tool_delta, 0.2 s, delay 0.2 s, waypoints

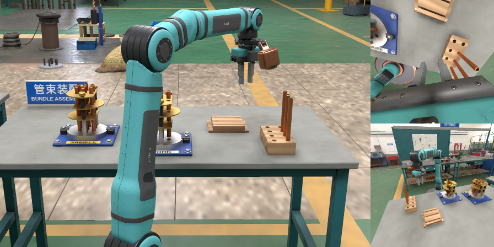R 224 428 1774, 0 100 0, 86 0 50, 30. Base. Camera 680, 0 32 95, 100 0 0

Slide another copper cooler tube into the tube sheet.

R445601506500500499500 B500500500
